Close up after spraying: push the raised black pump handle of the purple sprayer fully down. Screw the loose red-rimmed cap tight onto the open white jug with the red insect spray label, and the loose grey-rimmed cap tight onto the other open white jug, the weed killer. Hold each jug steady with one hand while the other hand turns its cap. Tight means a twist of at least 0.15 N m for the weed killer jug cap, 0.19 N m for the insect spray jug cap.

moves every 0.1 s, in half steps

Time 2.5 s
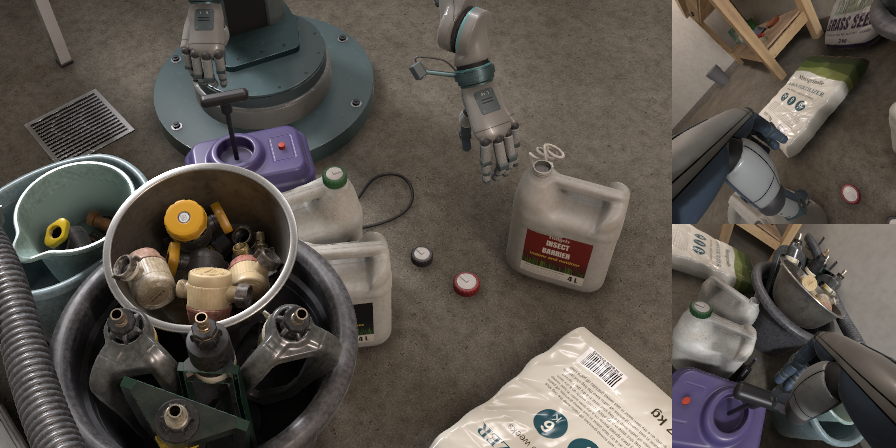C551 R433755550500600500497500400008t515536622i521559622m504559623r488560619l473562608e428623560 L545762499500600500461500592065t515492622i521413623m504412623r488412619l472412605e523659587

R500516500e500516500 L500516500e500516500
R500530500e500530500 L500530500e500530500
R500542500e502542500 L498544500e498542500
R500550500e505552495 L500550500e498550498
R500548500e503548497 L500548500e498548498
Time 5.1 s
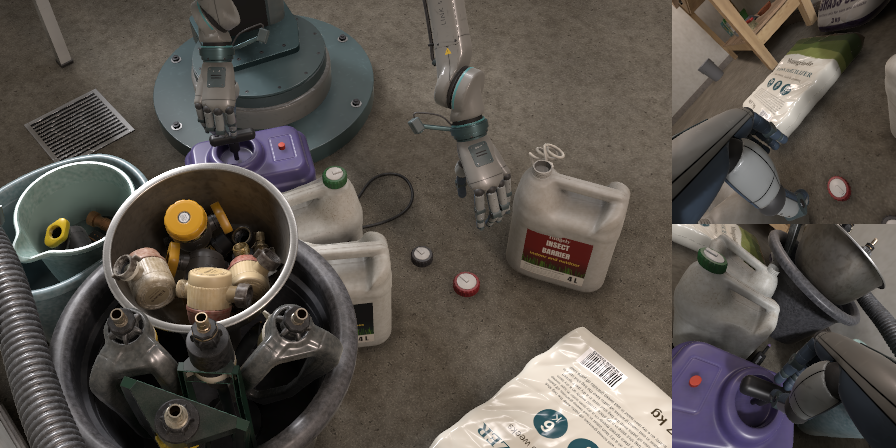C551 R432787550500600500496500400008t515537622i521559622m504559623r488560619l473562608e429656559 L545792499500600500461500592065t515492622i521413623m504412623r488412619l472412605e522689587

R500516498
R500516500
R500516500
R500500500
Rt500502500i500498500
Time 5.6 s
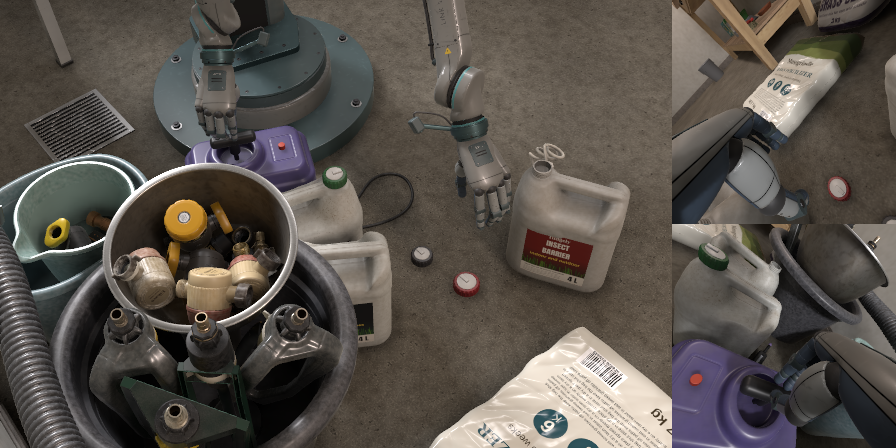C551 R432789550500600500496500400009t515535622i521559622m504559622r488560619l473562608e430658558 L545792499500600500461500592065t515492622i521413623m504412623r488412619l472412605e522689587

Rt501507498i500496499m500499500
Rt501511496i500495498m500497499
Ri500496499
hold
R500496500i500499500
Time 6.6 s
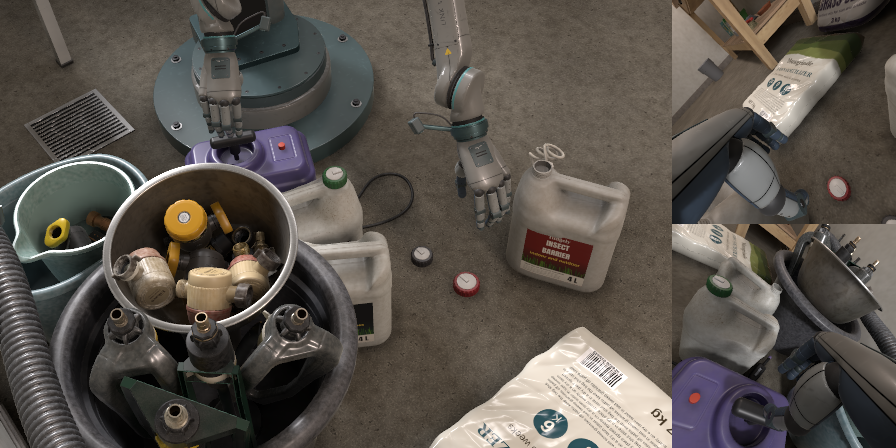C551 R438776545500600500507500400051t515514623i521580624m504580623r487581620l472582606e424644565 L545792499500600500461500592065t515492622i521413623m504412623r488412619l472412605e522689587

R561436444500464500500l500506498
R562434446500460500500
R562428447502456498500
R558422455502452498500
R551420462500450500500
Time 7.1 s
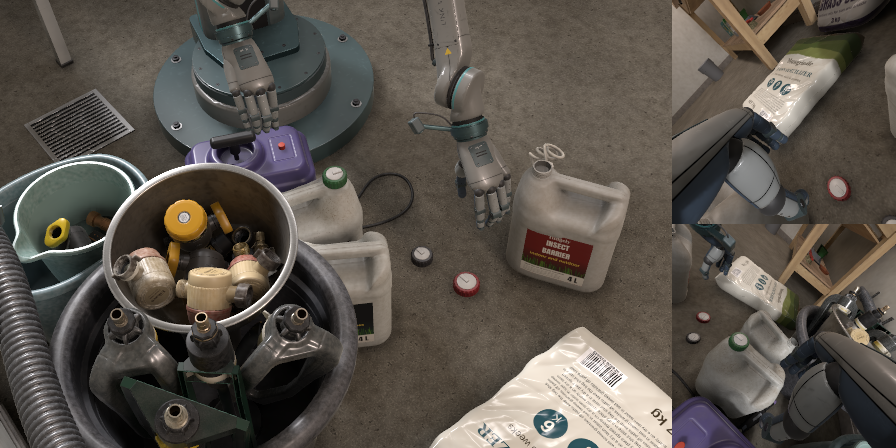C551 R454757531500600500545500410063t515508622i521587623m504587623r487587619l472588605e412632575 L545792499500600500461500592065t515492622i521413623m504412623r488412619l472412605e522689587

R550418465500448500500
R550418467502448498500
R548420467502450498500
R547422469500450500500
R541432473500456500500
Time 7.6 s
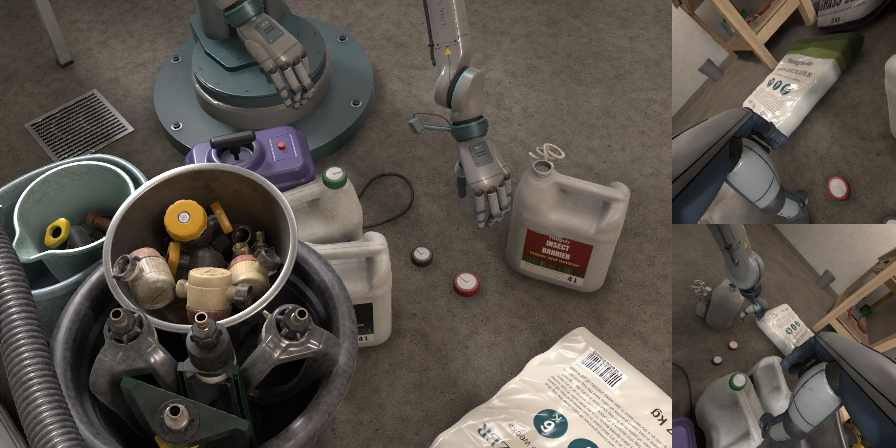C551 R467735522500600500581500441063t515508622i521587623m504587623r487587619l472588605e400628576 L545792499500600500461500592065t515492622i521413623m504412623r488412619l472412605e522689587

R534440476502462500500
R525456482502470500500
R518470488500480500500
R511484494500490498500
hold
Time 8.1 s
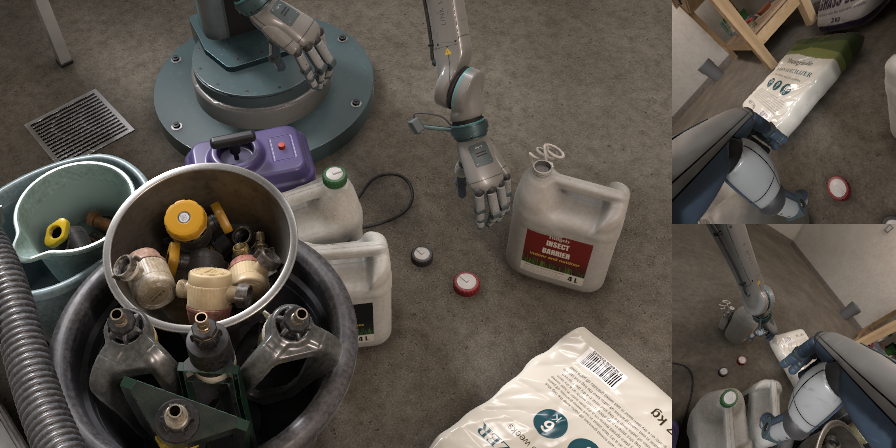C551 R474724517500600500593500463063t515508622i521587623m504587623r487587619l472588605e395631572 L545792499500600500461500592065t515492622i521413623m504412623r488412619l472412605e522689587

hold
hold
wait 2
R500504500 L500502500
R500512500e505510503 L500512500e500512500
R500524500e503522503 L500524500e500524500
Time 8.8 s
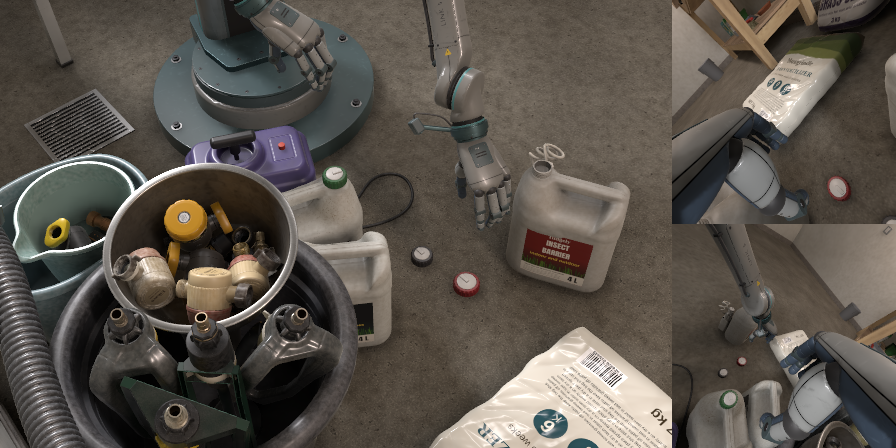C551 R474725517501600500593499462063t515508622i521587623m504587623r487587619l472588605e395631572 L545793499500600500461500592065t515492622i521413623m504412623r488412619l472412605e522690587

R500534500e500534502 L500536500e500536500
R500544500e500540498 L500544500e500544500
R500552500e501544496 L500552500e498550498
R500546500e502542498 L500546500e498546498
R500540500e500540500 L500540500e500540500
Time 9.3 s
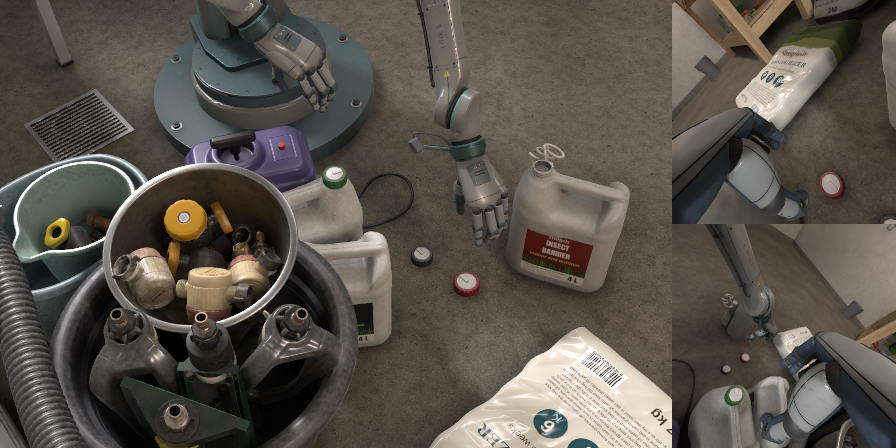C551 R474737517501600500593499462063t515508622i521587623m504587623r487587619l472588605e396642571 L545805499500600500461500592065t515492622i521413623m504412623r488412619l472412605e522702587

R500538500e500540500 L500538500e500540500
R500542500e500540500 L500542500e500542500
R500538500e500540500 L500538500e500540500
R500538500e500540500 L500538500e500538500
R500540500e500540500 L500540500e500540500
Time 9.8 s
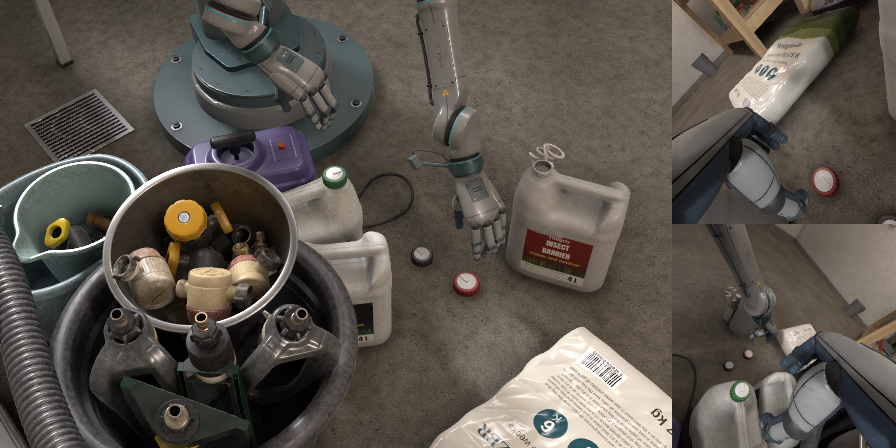C551 R474748517501600500593499462063t515508622i521587623m504587623r487587619l472588605e396653571 L545816499500600500461500592065t515492622i521413623m504412623r488412619l472412605e522713587

R500542500e500540500 L500542500e500542500
R500540500e500540500 L500540500e500540500
R500536500e500540502 L500536500e500538500
R500540500e500542502 L500540500e500540500
R500542500e500542500 L500542500e500544500
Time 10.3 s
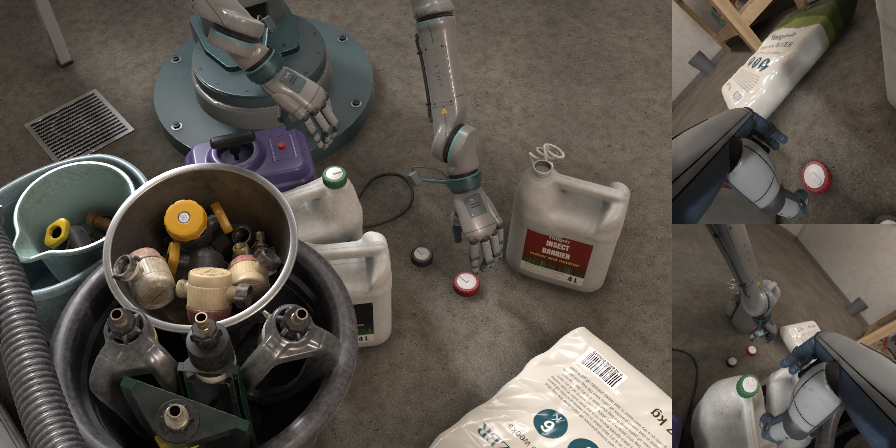C551 R474759517501600500593499462063t515508622i521587623m504587623r487587619l472588605e396664572 L545827499500600500461500592065t515492622i521413623m504412623r488412619l472412605e522724587

R500542500e500542500 L500542500e500542500
R500534500e499538504 L500534500e500534500
R500522500e499532506 L500522500e500524502
Re499516504 L500508500
hold
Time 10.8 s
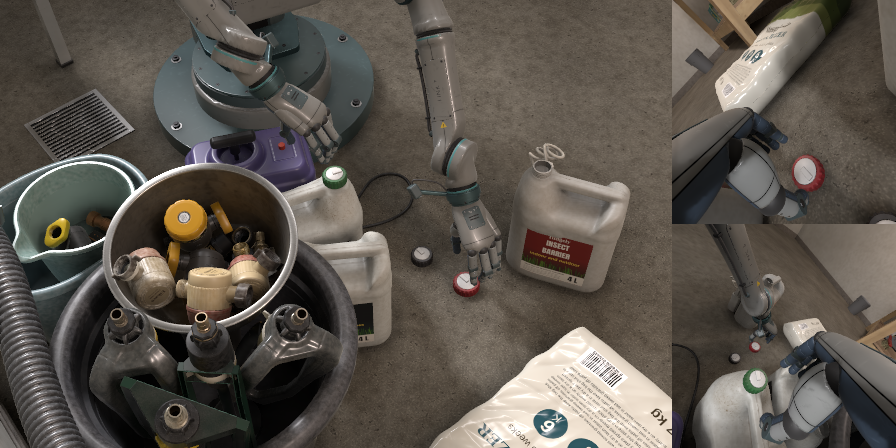C551 R474766517501600500593499462063t515508622i521587623m504587623r487587619l472588605e395673573 L545834499500600500461500592065t515492622i521413623m504412623r488412619l472412605e522731587

hold
R500504500 L500504500
hold
L500504500
L500514500
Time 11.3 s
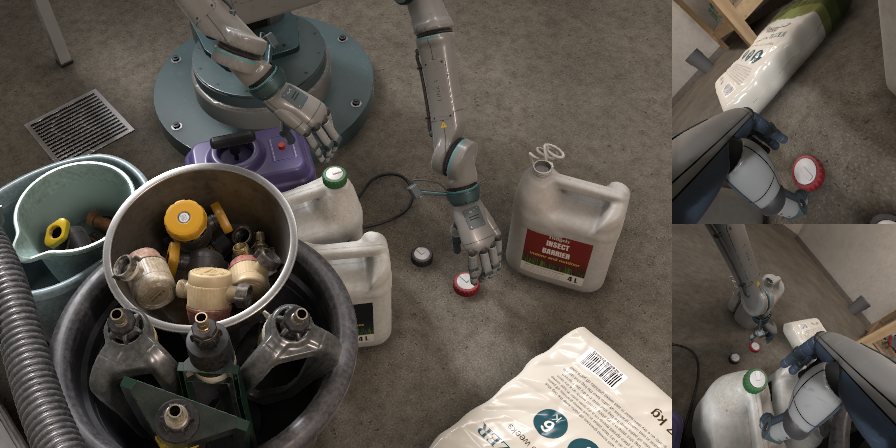C551 R474766517501600500593499462063t515508622i521587623m504587623r487587619l472588605e395673572 L545835499500600500461500592065t515492622i521413623m504412623r488412619l472412605e522732587

L502528498
L502538498
L504540499
L502540498
L502538498
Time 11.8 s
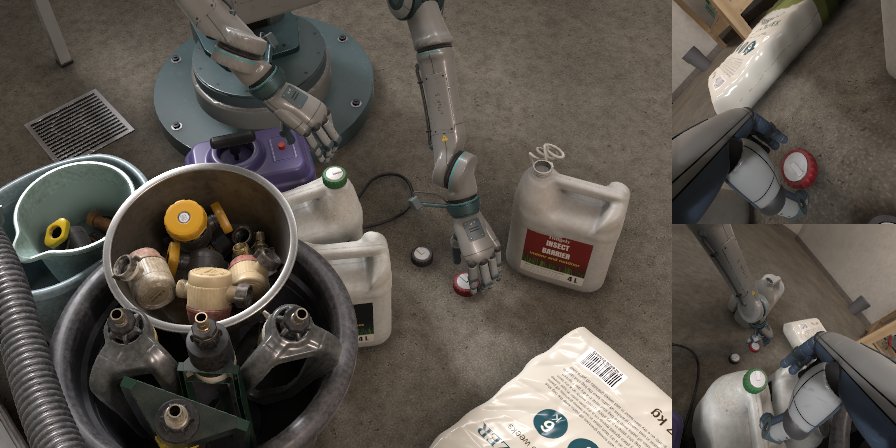C551 R474766517501600500593499462063t515508622i521587623m504587623r487587619l472588605e395673572 L545844499500600500461500592065t515492622i521413623m504412623r488412619l472412605e522742587

L502532498
L502524500
hold
L500504500
hold
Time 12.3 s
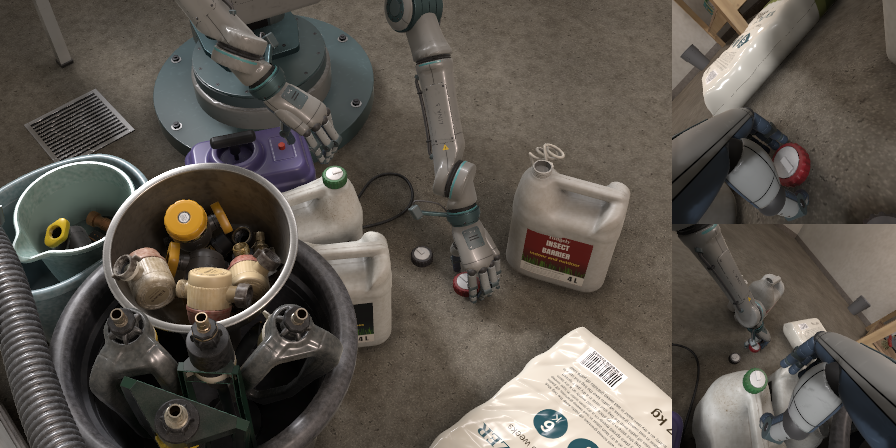C551 R474766517501600500593499462063t515508622i521587623m504587623r487587619l472588605e395673572 L545849498500600500461500592065t515492622i521413623m504412623r488412619l472412605e522749588

hold
Lt500495500i500503500m500505500r500505500l501504501
Lt500488500i500510500m500512500r500512500l501511503
Li500510500m500512500r500512500
Lt500492500i500510500m500512500r500512500l500509502
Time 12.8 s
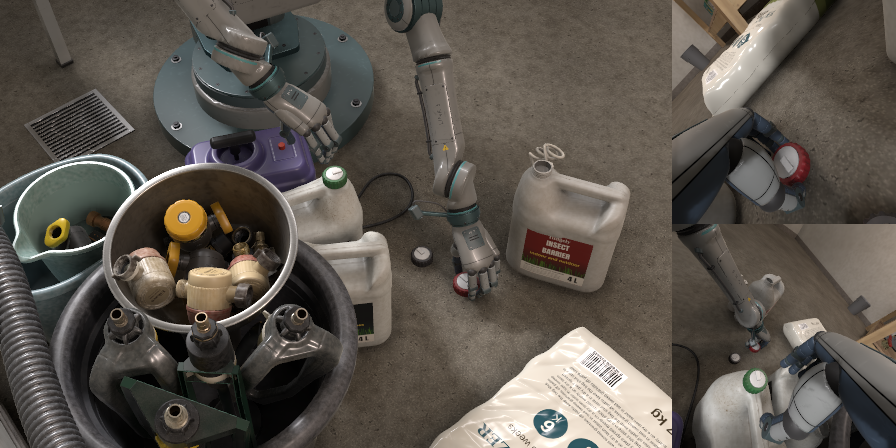C551 R474766517501600500593499462063t515508622i521587623m504587623r487587619l472588605e395673572 L545849498500600500461500592047t515483622i521421623m504423623r488422620l473421607e522749588

Lt500499500i500509500m500506500r500505500
Lt500498499i500502500m500502499
Lt501484496i499506499m500503498
Lt503472492i499511498m500505498
L500496500t502475493m500507498
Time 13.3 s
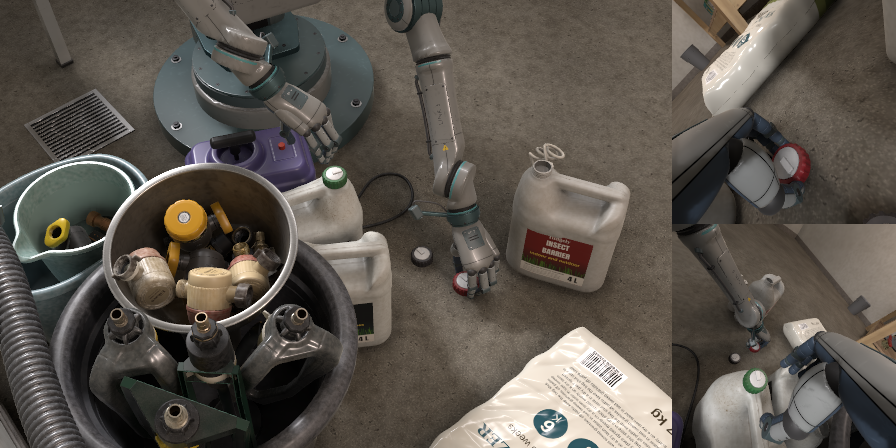C551 R474766517501600500593499462063t515508622i521587623m504587623r487587619l472588605e395673572 L545849499500600500461500592042t515481621i521424623m504425623r488427620l473425608e522749588

L500476498t503472492i500519497m500514498r500506500l500506500
L500448498t502473492i499520497m501514497
L502420500r500505500l500505500
L503402503500502500500t502472491
L510392506500504498500
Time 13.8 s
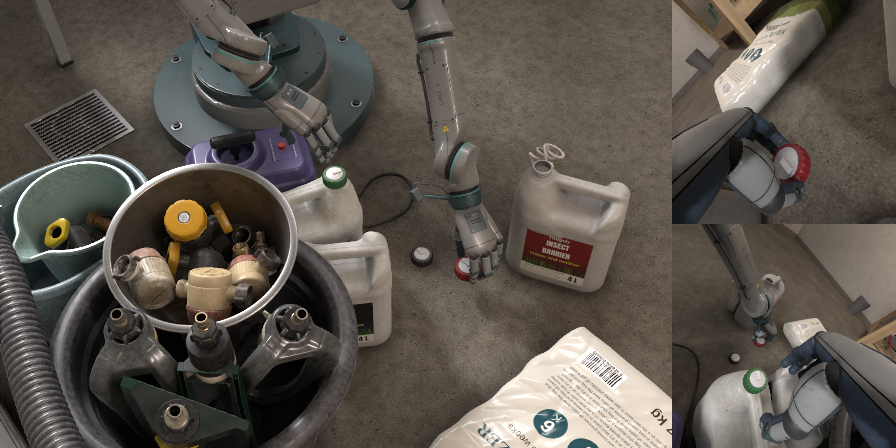C551 R474766517501600500593499462063t515508622i521587623m504587623r487587619l472588605e395673572 L546834498500600499461501592041t515481622i521425623m504427623r488433620l473432608e523732587

L516392509498506498500
L521394510498506500500e542424542
L521394512498506500500e548434549
L521394512496508499500
L523392509496508499500
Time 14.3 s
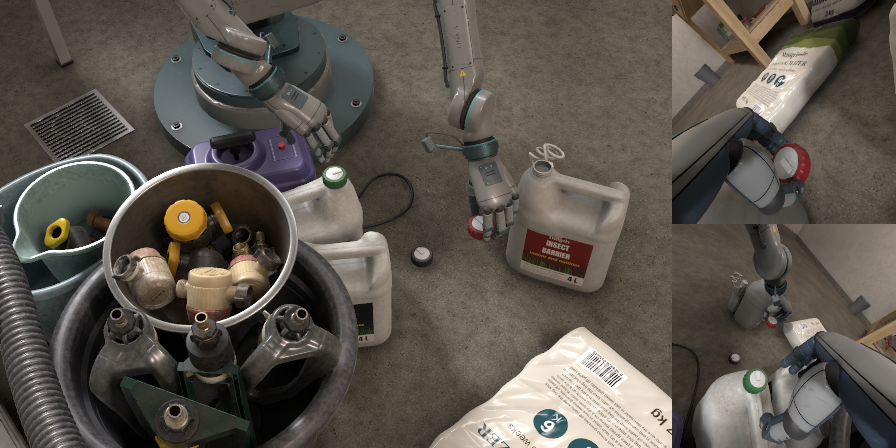C551 R474766517501600500593499462063t515508622i521587623m504587623r487587619l472588605e395673572 L551805501501600496467504594041t515481622i521425623m504427623r488433620l473432608e532710597

L525396511496508501500
L530398514496508501500t502473492i500518497
L544408523494514499500
L562420529489518498500
L578444538485524497500
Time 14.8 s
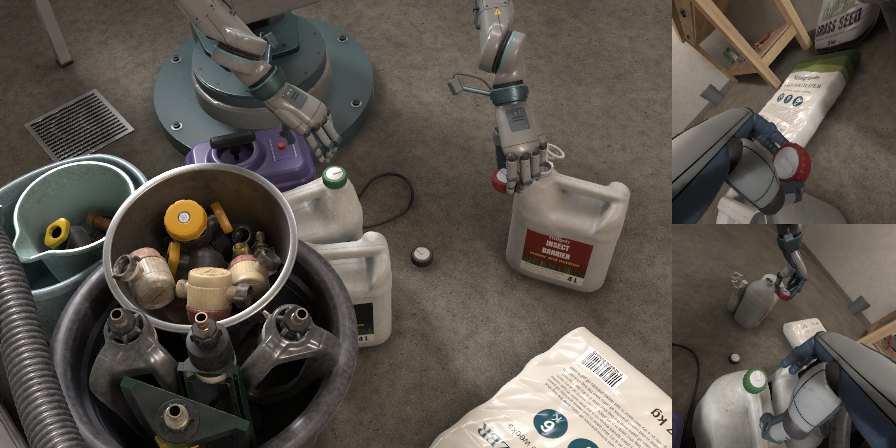C551 R474766517501600500593499462063t515508622i521587623m504587623r487587619l472588605e395673572 L562779506501599489477511597041t515481622i522425623m504427623r488433620l473432608e545704615

L587464542483526498500
L589482542485524497500
L578492538487522497500
L553510525491516496500
L525526513495508497500
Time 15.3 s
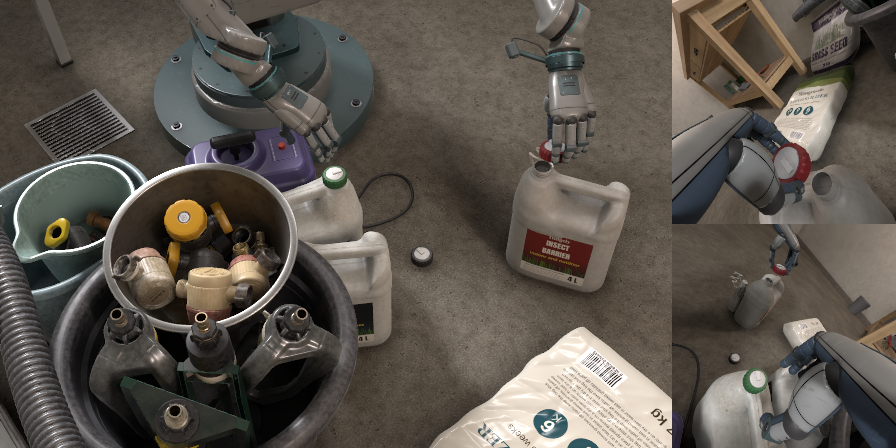C551 R474766517501600500593499462063t515508622i521587623m504587623r487587619l472588605e395673572 L582774515501597477498523597041t515481622i522425623m504427623r488433620l473432608e557719631

L507522505
hold
L500500498
hold
L498502500
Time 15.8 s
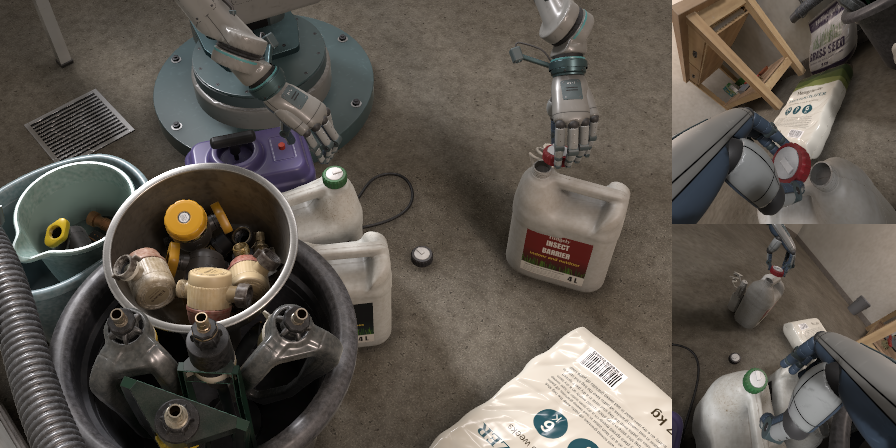C551 R474766517501600500593499462063t515508622i521587623m504587623r487587619l472588605e395673572 L583777516501597476499524597041t515481622i522425623m504427623r488433620l473432608e558720631

L487508505502500498500
L477518509505498493500e500490510
L474522514505498493500
L479520515
L488516511
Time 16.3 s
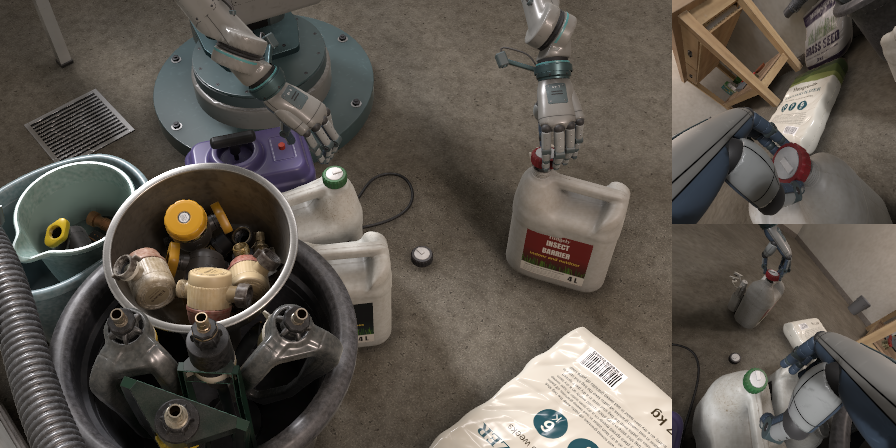C551 R474766517501600500593499462063t515508622i521587623m504587623r487587619l472588605e395673572 L578781519505597478499522598041t515481622i522425623m504427623r488433620l473432608e558718634

L495514507
L498510502
hold
L500502500
L500500500
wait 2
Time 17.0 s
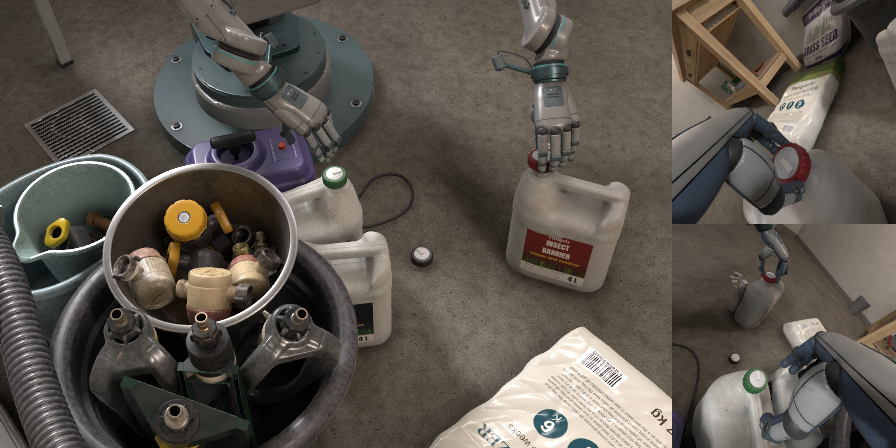C551 R474766517501600500593499462063t515508622i521587623m504587623r487587619l472588605e395673572 L578783519505597478499522598041t515481622i522425623m504427623r488433620l473432608e558719634

L500502500
L500504500500500498500
L500504500
L500504500
L502504498
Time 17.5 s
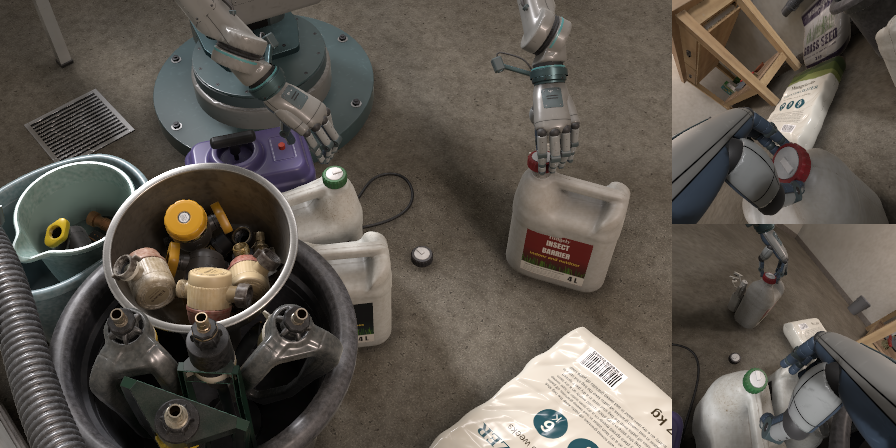C551 R474766517501600500593499462063t515508622i521587623m504587623r487587619l472588605e395673572 L578784519506597478500522598041t515481622i522425623m504427623r488433620l473432608e558719634

L501502494
L499502494504500501500
L500502492508500500500
L500502490518500500500t503474493i498517497
L500502490529500500500
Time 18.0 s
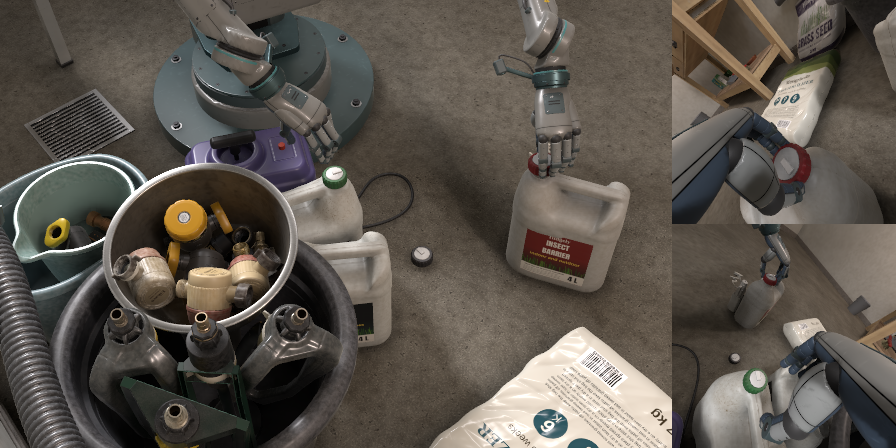C551 R474766517501600500593499462063t515508622i521587623m504587623r487587619l472588605e395673572 L578785518505599488500512599041t515483622i522426623m504428623r488433620l473432608e557718629

L500502490535500501500
L500504492531500499500t503471491i499515497m501510497
hold
L500502500500500500500
L500502502494500501500t502470491i499516497m500511497
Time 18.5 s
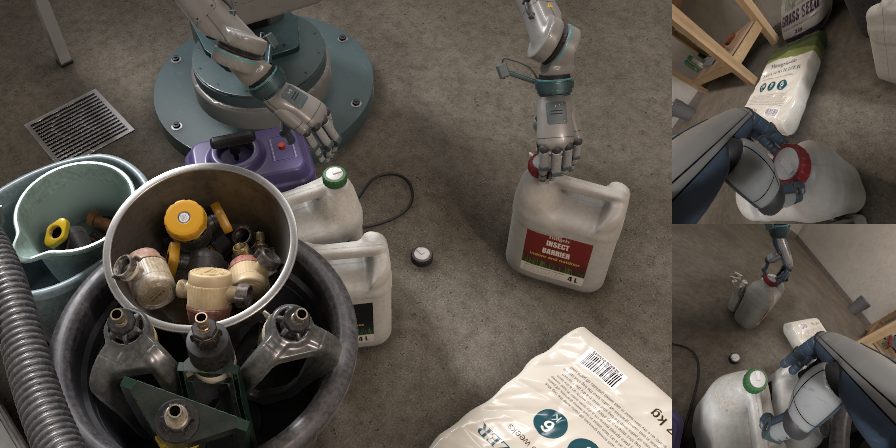C551 R474766517501600500593499462063t515508622i521587623m504587623r487587619l472588605e395673572 L578786517505600503500497600041t516482622i521426623m504427623r488433620l473432608e552717619

hold
hold
L500500500500500498500
L498502502
hold
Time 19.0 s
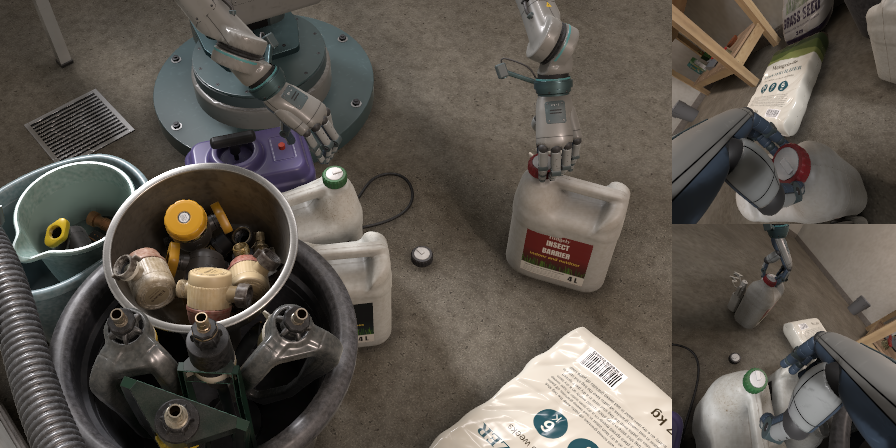C551 R474766517501600500593499462063t515508622i521587623m504587623r487587619l472588605e395673572 L578786518506600502500498600041t515482622i521426623m503427623r488433620l473432608e553717621

L500502500500498500500
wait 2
Lt502477494i499513498m501509497
Lt501492499i500504500m500503500
Lt500501500i500499500m500499500r500499500l500499500
Lt500503500i500497500m500497500r500496500l500496500
Lt500505500i500496500m500495500r500494500l500495500
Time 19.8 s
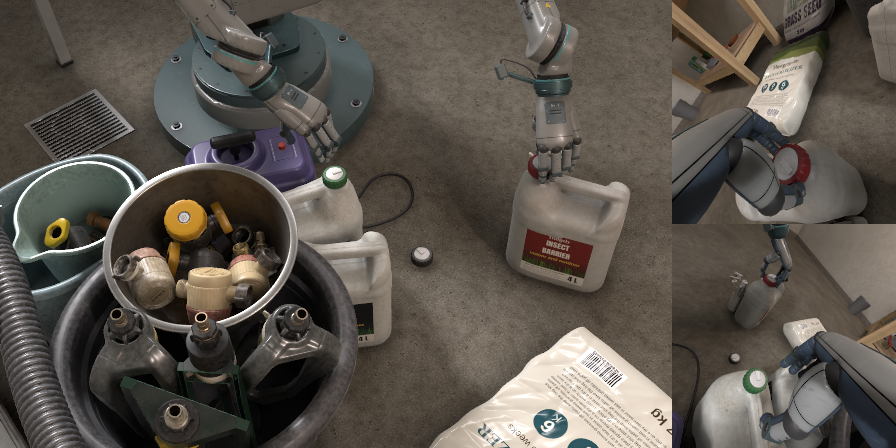C551 R474766517501600500593499462063t515508622i521587623m504587623r487587619l472588605e395673572 L578786518506600502499498600046t515485622i521423623m503425624r488431620l473429608e553717621

Lt500509500i500489500m500487499r500485500l500485498
Lt500506500i500492500m501490499r500487500l500485497
Lt500502500i500496500m501495500r500489500l500490498
L500496500l500496499
L502474500i500501500m500501500
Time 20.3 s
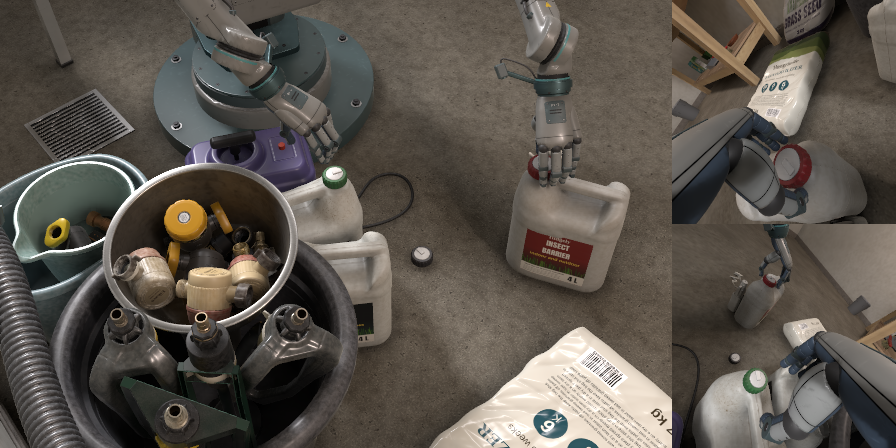C551 R474766517501600500593499462063t515508622i521587623m504587623r487587619l472588605e395673572 L578785518506600502499498600061t515490622i521414623m504415623r488415620l473414605e553717621

L505448495496500499500
L517430474480496492500
L531426452462492486500
L542430438451490482500
L543440435449492481500
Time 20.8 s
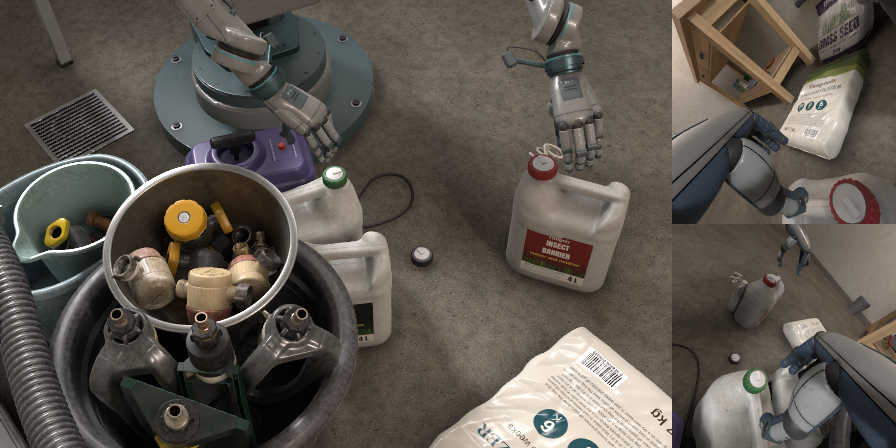C551 R474766517501600500593499462063t515508622i521587623m504587623r487587619l472588605e395673572 L585767506517595475495526596060t515490622i521415623m504415623r487415620l473414605e553713622

L539470453461504480500
L532506479479514478500
L522550516501526477500
L509578541520536479500
L504584548527536482500
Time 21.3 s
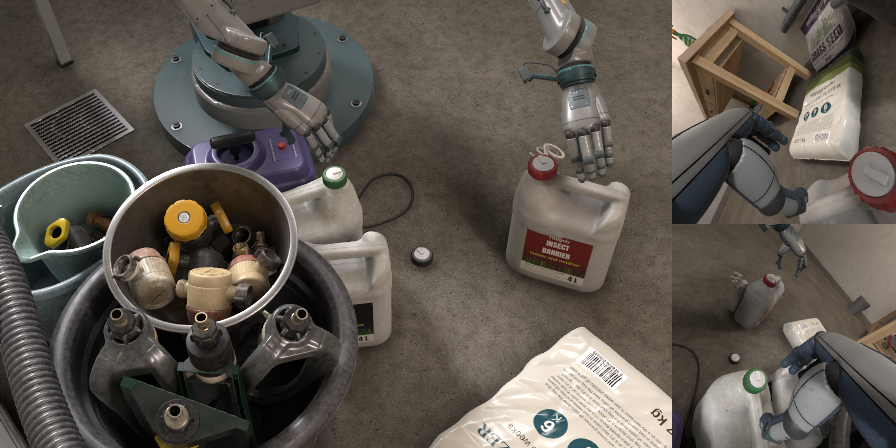C551 R474766517501600500593499462063t515508622i521587623m504587623r487587619l472588605e395673572 L591776507527590466521529593060t515490622i521415623m504415623r488415620l473414605e556725624

L501574543525532484500
L501556533520524487500
L501540522515516493500
L498520511507508496500
hold
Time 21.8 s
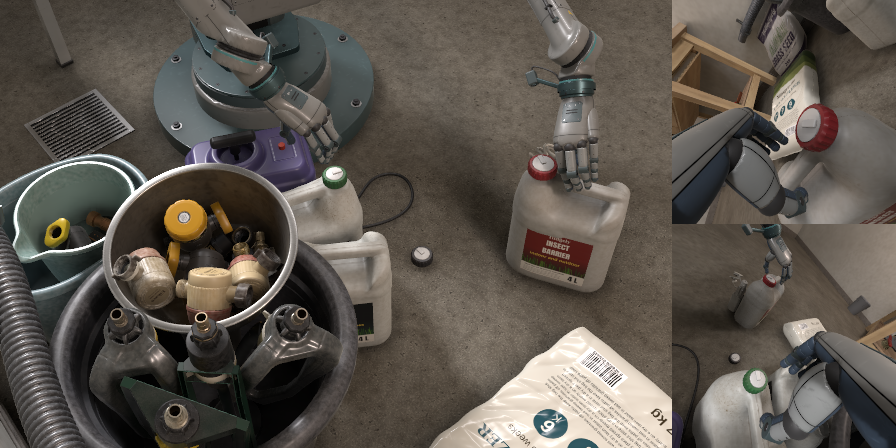C551 R474766517501600500593499462063t515508622i521587623m504587623r487587619l472588605e395673572 L592787513530592474538514591060t515490622i521415623m504415623r488415620l473414605e557730625

hold
L500500500
L500504500t500494500i500504500m500505500r500505500l500504501
L505516495t500490500i500510500r500510500
L510532490t500496500m500505500r500504500
L512542487t500499500i500502500m500505500r500505500l500502501
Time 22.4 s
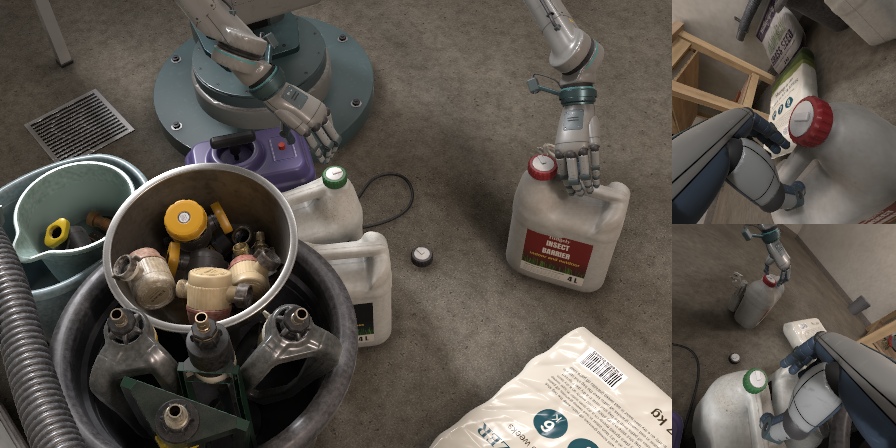C551 R474766517501600500593499462063t515508622i521587623m504587623r487587619l472588605e395673572 L593792512530592474538514592047t515484622i521424623m504421623r488421620l473418606e556732623

L514542489i500502500m500505500
L512534489t500499500l500502501
L508524492t500497500l500504501
L503514497t500500499
Lt500495499i500503499m500502499
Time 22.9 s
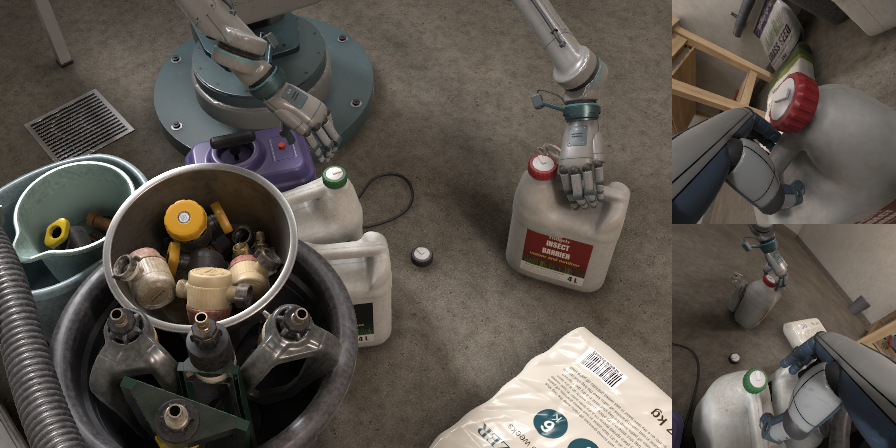C551 R474766517501600500593499462063t515508622i521587623m504587623r487587619l472588605e395673572 L595798510530592474538514591043t514483622i521425623m504425623r488424620l473422607e553738617

Lt500497500i500500499m500500499
Li500499500m500499500
Lt501496501i500503501m500504501r500506500l500505501
Lt501496500i500503500m500504500
Lt501495500i500506500m500505500r500506500l500505500
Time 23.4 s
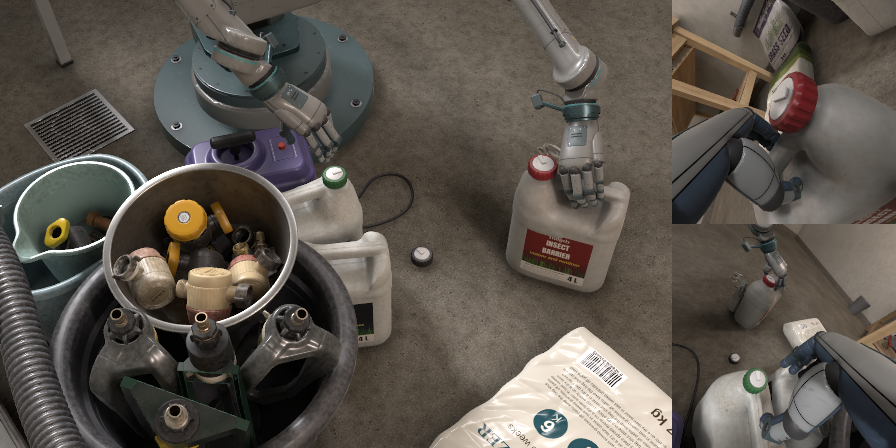C551 R474766517501600500593499462063t515508622i521587623m504587623r487587619l472588605e395673572 L595798510530592474538514592034t514477622i521429623m504429623r488430620l473427608e553738617

Lt501495500i500507500m500505500r500506500l500503500
Li500505500r500506500l499504500
Lt500496500i500507499m500505500r500507500l499506500
Lt500495500i500507499m500505500r500502499
Lt500495500m500505500r500501499l500506500
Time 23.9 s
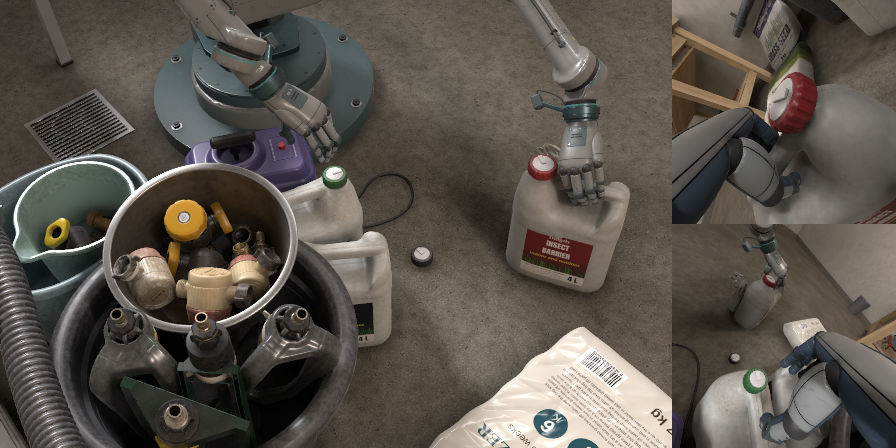C551 R474766517501600500593499462063t515508622i521587623m504587623r487587619l472588605e395673572 L595798510530592474538514591019t515471622i521438623m504436623r487435620l472434608e553738617

Lt500495500i500498500m500505500l500505500
Lt500495500m500505500l500505500
Lt500495500i500499500m500505500l500505500
Lt500495500m500505500l501500500
Lt500495500m500500499l501499500
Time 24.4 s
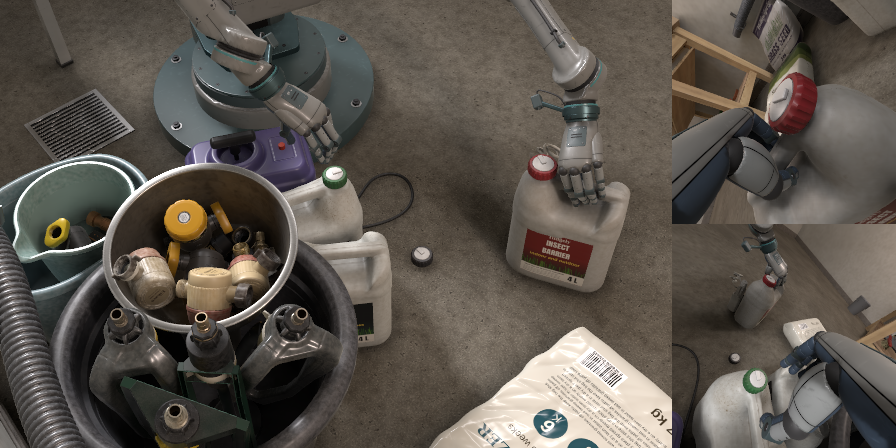C551 R474766517501600500593499462063t515508622i521587623m504587623r487587619l472588605e395673572 L595798510530592474538514591010t515464622i521436623m504441624r487435620l472437608e553738617

Lt500499499m500502499l501502500
Lt502485493i499509498m500507497r500503499l500505499
L502500500t504471484i499517495m501512495r501505499l500506499
Lt506463476i499523492m501515493r501507498
Lt505466478i499520492r501507498l502504499
Lt504468480i500519493r500507498
